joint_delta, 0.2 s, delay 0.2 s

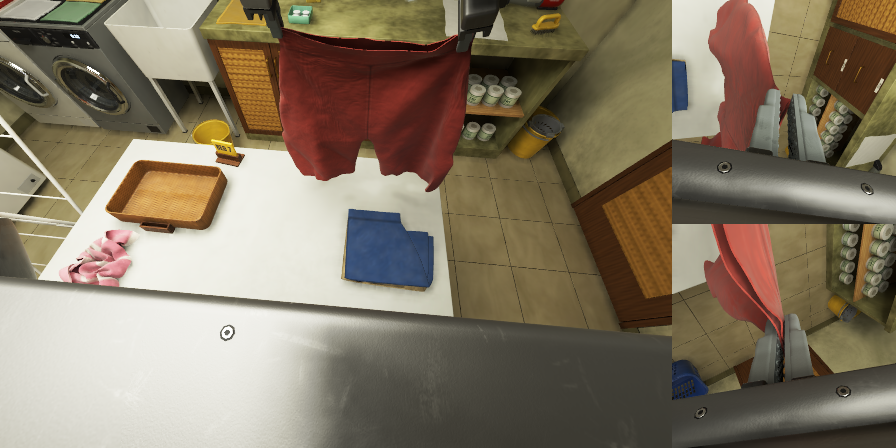R joints 130 7 -130 80 -68 16 -113, 672 -194 560, 42 -23 -88, 91 5 42, 4. L joints 130 14 -126 82 -60 18 68, 675 172 570, 42 0 -91, 91 -1 42, 9. Torso joints 940. Base. Head 5 62. Camera 114 6 816, 47 4 -88, 9 -100 0

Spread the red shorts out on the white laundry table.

R501500501503499499502501 L502502500504499499501496 B500500500 E500500
